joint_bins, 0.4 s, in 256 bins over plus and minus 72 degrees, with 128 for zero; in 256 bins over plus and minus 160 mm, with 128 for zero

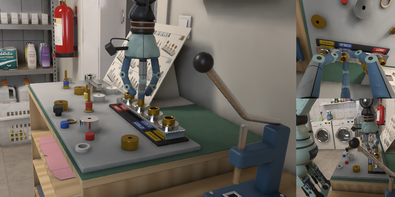R joints 17 39 77 3 56 -90, 560 -179 113, 1 0 -100, 33 94 0, 25, tips 0 -20 147, 18 10 147, -18 10 147. Torso joints 285. Base. Camera 239 -889 325, 42 86 -28, 91 -42 5

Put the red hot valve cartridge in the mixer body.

116 112 156 126 116 141 20 128 132 126 121 124 125 134 124 125 128 128 128 128
